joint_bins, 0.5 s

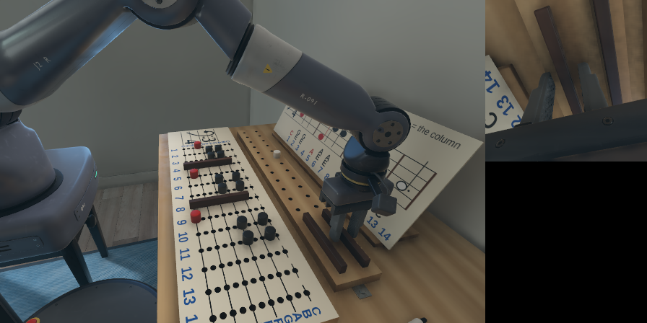R joints 18 71 45 0 65 73, 653 -195 18, -1 0 -100, -100 2 1, 29. Torso joints 506. Base. Camera 359 -481 383, 25 83 -50, 96 -28 1

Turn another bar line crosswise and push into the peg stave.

128 128 128 128 128 128 0 128 128 128 128
